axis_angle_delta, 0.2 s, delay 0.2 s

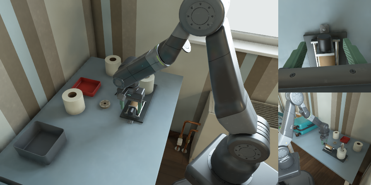R 505 122 849, 0 0 -100, 86 51 0, 70. Camera 15 536 1530, 54 -51 -67, -66 -75 4

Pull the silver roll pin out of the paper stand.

position: -0.1 0.0 -2.0; rotation: 0.48 -0.88 -0.08 0.1; gripper: 5.2
